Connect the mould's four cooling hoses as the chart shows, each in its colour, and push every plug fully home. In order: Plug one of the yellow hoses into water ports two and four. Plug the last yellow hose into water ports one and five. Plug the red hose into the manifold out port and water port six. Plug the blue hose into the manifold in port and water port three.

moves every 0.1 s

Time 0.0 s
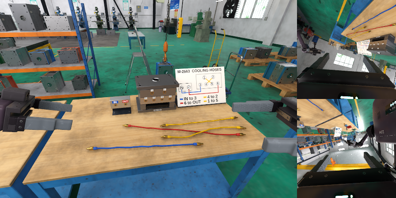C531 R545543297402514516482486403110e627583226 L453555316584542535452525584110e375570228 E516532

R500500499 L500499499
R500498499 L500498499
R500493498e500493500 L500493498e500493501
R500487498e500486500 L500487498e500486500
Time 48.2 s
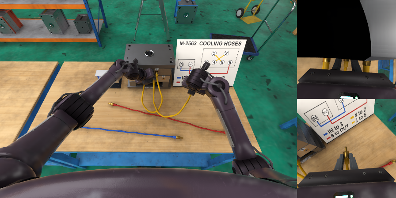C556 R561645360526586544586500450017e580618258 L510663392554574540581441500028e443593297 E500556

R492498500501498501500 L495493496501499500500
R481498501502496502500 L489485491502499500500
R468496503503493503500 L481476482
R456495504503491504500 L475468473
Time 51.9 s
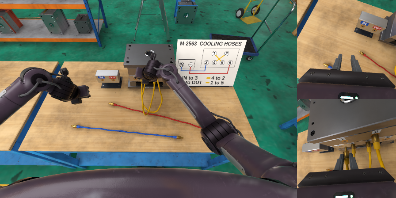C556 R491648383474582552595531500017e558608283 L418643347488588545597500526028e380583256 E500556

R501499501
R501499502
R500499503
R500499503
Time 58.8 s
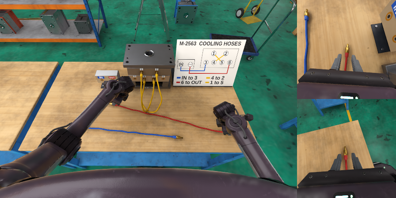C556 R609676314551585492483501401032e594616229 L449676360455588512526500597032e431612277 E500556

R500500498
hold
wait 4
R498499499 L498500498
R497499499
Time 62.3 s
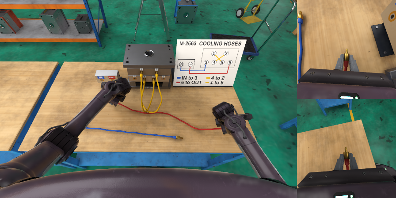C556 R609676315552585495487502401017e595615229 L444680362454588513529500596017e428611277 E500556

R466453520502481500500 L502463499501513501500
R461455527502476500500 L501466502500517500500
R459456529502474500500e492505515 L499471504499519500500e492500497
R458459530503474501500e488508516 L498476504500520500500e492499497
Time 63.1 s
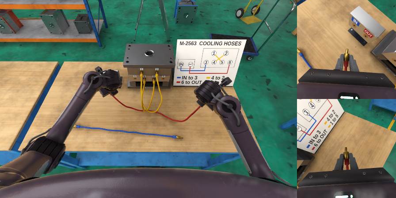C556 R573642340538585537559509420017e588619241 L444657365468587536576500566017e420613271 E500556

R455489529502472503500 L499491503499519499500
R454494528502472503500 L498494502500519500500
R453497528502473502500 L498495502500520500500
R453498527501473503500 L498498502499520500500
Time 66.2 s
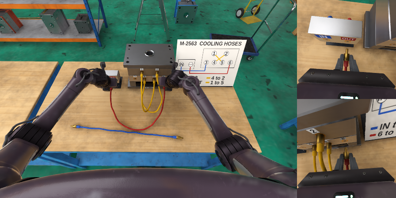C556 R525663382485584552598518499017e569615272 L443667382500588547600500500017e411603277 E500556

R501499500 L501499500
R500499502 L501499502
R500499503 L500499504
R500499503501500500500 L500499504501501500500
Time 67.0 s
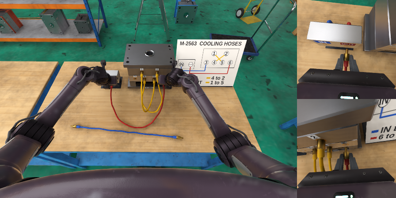C556 R524663386485584553598518499017e568613274 L443667387500588548600500499017e413602280 E500556

R501499504 L500499503
R501499504 L500499503
R500498504501499500500 L501498504
R500499504 L501498504
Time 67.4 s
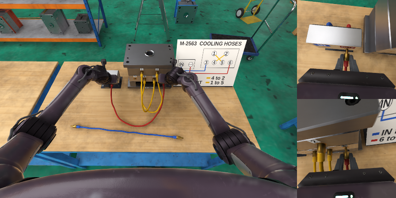C556 R524663388485584553598518500017e567612276 L443667389500588548600500499017e414601281 E500556

R501499504 L500498504
R500499504 L501499505
R500499505 L501498505
R500499507 L501498506
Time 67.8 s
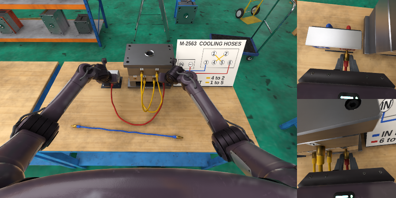C556 R524663391485584553598517500017e567611279 L443667391500588547600500499017e416600285 E500556

R500499508 L500498508
R500499507 L500498508
R500499509 L501498508
R500499511 L501498511
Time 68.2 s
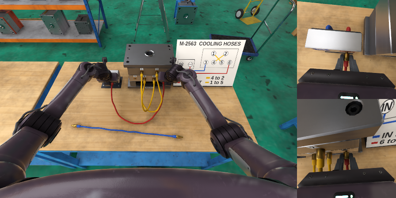C556 R524663393485584552599517500017e565610282 L443667394500589546600501499017e418599288 E500556

R500499512 L501499512
R500499512 L501499513
R500499512 L501498512
R500500501501500500500 L501500501501500500500
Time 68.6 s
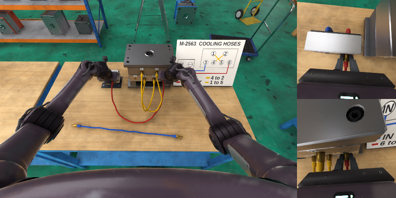C556 R524663395485584551599517500018e564608285 L443667396500589546600501499018e420598291 E500556

hold
L500499500
hold
L501499501
hold
R501499500501501501500 L501498501502500499500
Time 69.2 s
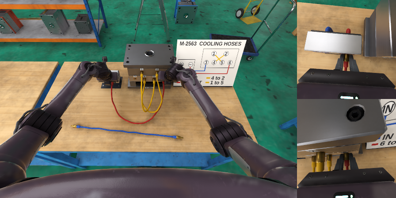C556 R524663393485584552599517500017e565609282 L443667394500589546600501499017e419599287 E500556

R501499499 L501498500
hold
hold
L501498498500500500500
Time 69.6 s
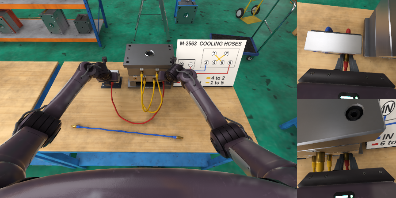C556 R524663392485584552598518500017e565610280 L443667393501588547600500499017e418599286 E500556

hold
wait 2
R501499498501500500515 L501499498500500500515
hold
hold
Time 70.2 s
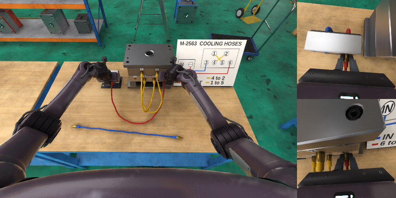C556 R524663392485584553598518500017e566610280 L443667393500589546600500499017e418599285 E500556

hold
hold
hold
R501496497 L500496497501500500500
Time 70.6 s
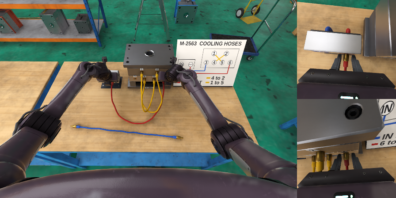C556 R524663392485584553598518500032e566610280 L443667393500589546600500499032e418599286 E500556

R502487492 L500487492
R504476483 L500479483501500500500
R506465471 L500475469
R508461461499501500500 L499477456500497500500
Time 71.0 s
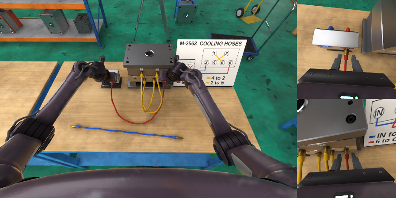C556 R526653385485583553598518500032e568614273 L443659385501588548600500499032e412602279 E500556

R512463455499505500500 L497484448500489500500
R516473453499512499500 L494493447500481500500
R522491455499521497500 L492500452499476500500
R525506459498527497500 L492504458499473500500
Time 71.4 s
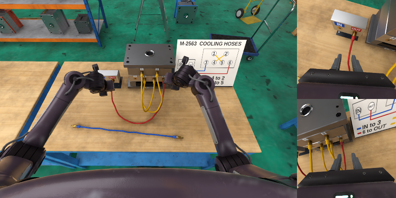C556 R533642366497584554597516482032e570621260 L441655364489588547597500524032e409610265 E500556

R526514462497529497500 L493506462499471500500
R526517463497530497500 L492507464499471500500
R526517462497530498500 L492508463499471500500
R525516461497530498500 L492509462499471500500
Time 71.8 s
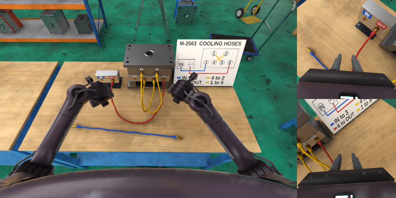C556 R542648351520586548583511445032e585618253 L437658350473588539581500558032e415618253 E500556

R523515461496530498500 L491510461500471500500
R523517461496530499500e505500490 L492511461500472500500e510507481
R523519460496529500500 L492513461499473500500
R523521460496529500500 L494514465499477500500
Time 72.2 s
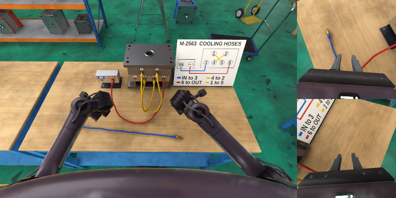C556 R553656334540587529549506413032e589617248 L434662333460589523549499587032e419621243 E500556

R523525459497529500500 L496512474500484500500
R522528459497527501500 L497508484500491500500
R519529463497523501500 L498504492500496500500
R515527470498518500500
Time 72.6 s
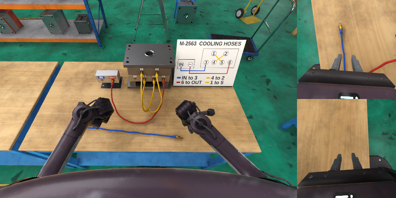C556 R564669315546589503505501400032e591618239 L431667324456589513529500596032e419621238 E500556

R511520479499512500500
R507513487499507501500
R503506494
hold
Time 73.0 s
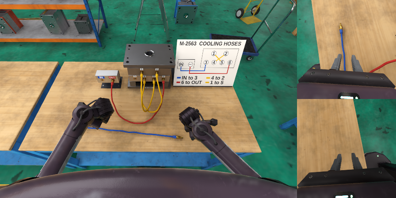C556 R567676309545589496492500400032e591618235 L431667324456589513529500596032e418621238 E500556

hold
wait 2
R499499500 L500500500
hold
R499500500
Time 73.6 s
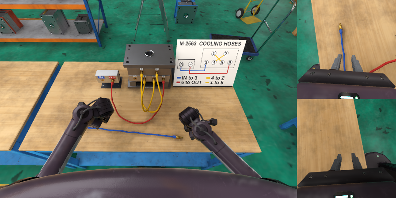C556 R567676309545589496492500400032e591618235 L431668324456589513529500596032e418621238 E500556

hold
hold
hold
B500505500
B501517499
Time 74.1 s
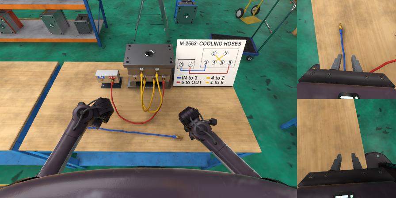C556 R567676309545589496492500400032e590618235 L431667324456589513529500596032e418621238 E500556

L498500500 B501532499
B501543499
B500548498
B501548498
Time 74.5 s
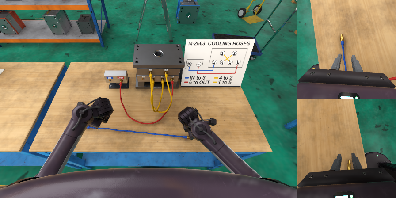C556 R566676309546589496492500400032e591618236 L431668324456589513529500596032e418621238 E500556

B501542499
B500530499
L505498499 B500514499
hold
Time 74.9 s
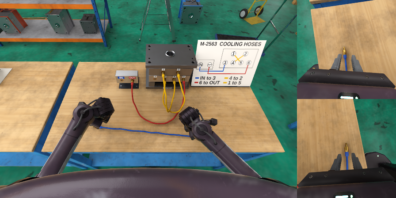C556 R569676309546589496492500400032e594618235 L433668324456589513529500596032e421621239 E500556

hold
hold
hold
hold
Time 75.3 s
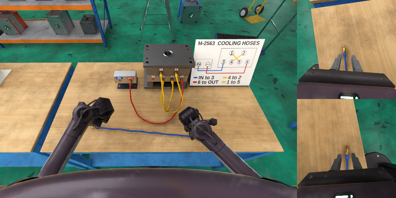C556 R566676309545589496492500400032e590618235 L431667324456589513529500596032e417621239 E500556

hold
hold
hold
R502501499 L500501499
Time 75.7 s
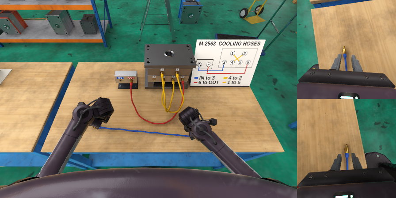C556 R567676309545589496492500400032e591618235 L431668324456589513529500596032e419621239 E500556

R505508498500501500500 L497509499500497500500
R508515498500502500500 L493518498500493500500
R508519498 L490525498500491499500
R507519498501501500500 L488529499500490499500
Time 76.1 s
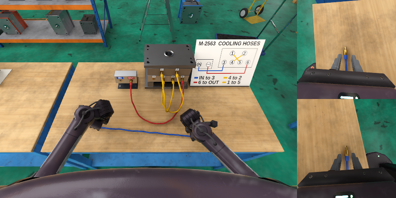C556 R570682309545589495490500400032e591618234 L429675324455589509520500598032e416620240 E500556

R505517498 L490527498500492500500
R504513499 L493523498500495500500
R502507499 L496518499
R500503499 L498513499
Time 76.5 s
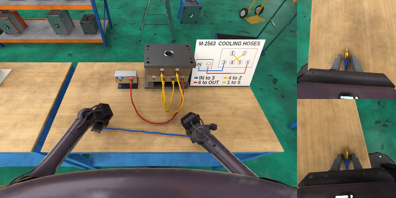C556 R572687309545589496490500401032e591618234 L425686323455589505512501599032e413619244 E500556

L499507500
L500503500
hold
hold
R500503499500500500468 L500503500500500499469
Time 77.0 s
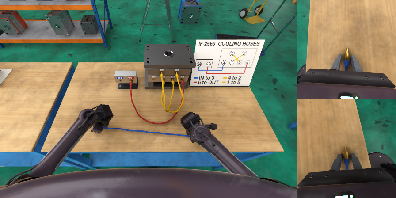C556 R571687309545589496490500401032e590618235 L425687324454589505512500599031e412618245 E500556

hold
L500503500500500500500
hold
hold
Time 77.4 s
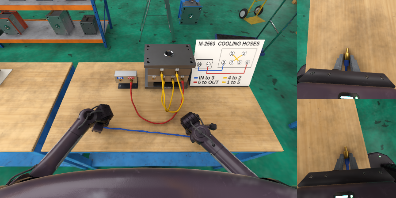C556 R571687309546589495490500401017e590618236 L425687325455589505512500599018e412618246 E500556

hold
hold
hold
R499497501 L501499499
R497486501 L503491499
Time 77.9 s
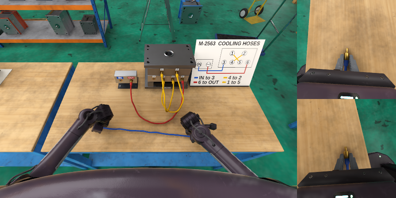C556 R571686309546589496490500401017e590618235 L425687324455589505512500599017e412618244 E500556

R492471503500496500500 L506480499500501500500
R486460506499488500500 L510469499500503500500
R484460509498481500500 L512465503500507500500
R485468511498477499500 L513465512500513501500e514505505
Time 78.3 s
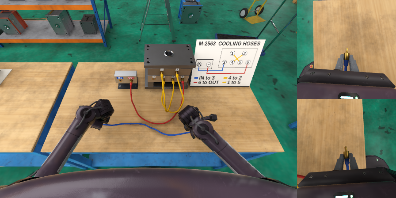C556 R565670312545589504512499401017e592617236 L430674325455589509520500598017e416620241 E500556

R485475514497475499500 L514468518500517501500e513504510
R486479516497474499500 L513472521500519500500
R485479515498474499500 L511476522500520500500
R484479514498474499500 L512480521500520500500
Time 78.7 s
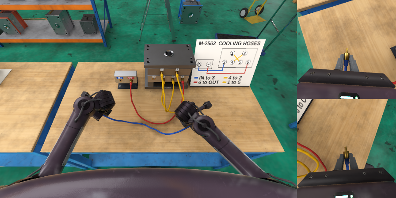C556 R558660319543589518550494413017e593617239 L435662335460589522548500588017e421622245 E500556

R483479515498474499500 L512482520500520500500
R481479517498474498500 L512484521500520499500
R477480521498474498500 L513488521500520499500
R472480525498474498500 L513491521501520500500
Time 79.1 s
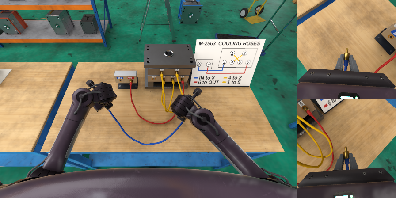C556 R550653327536588530577490436017e589618243 L440656343468589532570500571017e423621251 E500556

R466482531499475498500 L512493521501521500500
R459485536499478498500 L513495521500521500500
R455487540499481498500 L513497521500520500500e494490521
R454489541500483499500 L513498521500520499500e490488523
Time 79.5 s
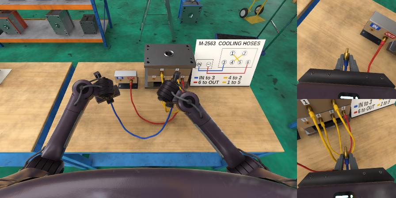C556 R531645345526588539594486469017e577620257 L447654354480589541591500542017e420618258 E500556

R454490541500483499500 L513498521500520499500
R454489540500484499500 L514499521500520500500
R457494539500485499500 L515503522500520500500
R464505539500486499500 L514507525500520499500
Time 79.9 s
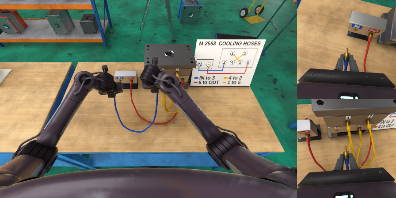C556 R511643363519588544598483493017e563615274 L453656365494589545599500512017e415612267 E500556

R477518534500490500500 L511513526500515499500
R494530526500495501500 L507519525501509500500
R506537519 L505521522501504500500
R510538517e502488513 L502518520
